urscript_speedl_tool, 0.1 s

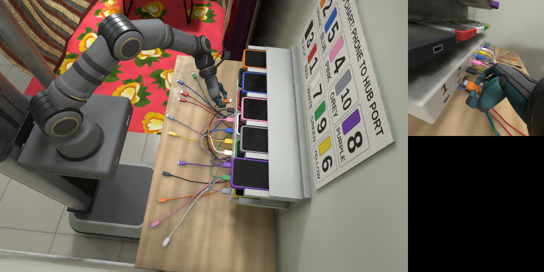R 111 771 542, 58 81 -12, -17 -3 -99, 6, tips 15 26 90, 15 51 92, 6 37 53. Base. Camera 832, 4 89 46, 100 -4 0

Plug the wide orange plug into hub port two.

speedl(in_tool([0.003, 0.000, 0.003, 0.00, 0.00, 0.00]), a=5)
rq_move(255)
set_thumb([0.000, 0.000, 0.000])
set_index([0.000, 0.000, 0.000])
set_middle([0.000, 0.000, 0.000])
set_base([0.000, 0.000, 0.00])
